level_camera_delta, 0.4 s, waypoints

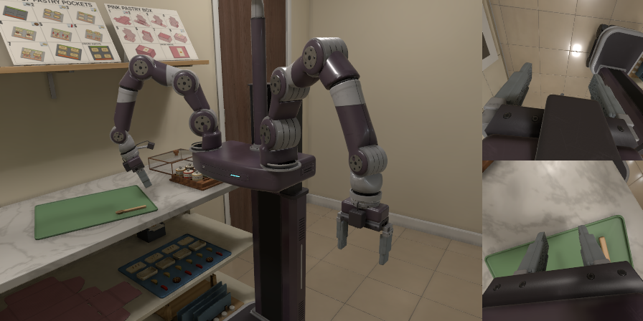R -408 457 1340, 33 93 14, 37 1 -93, 49. L 271 446 737, 0 100 0, -71 0 71, 94. Base. Camera 542, -1 27 96, 100 4 0

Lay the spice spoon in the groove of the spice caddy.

R457511391497484504503 L500500499500500500500 B500500500
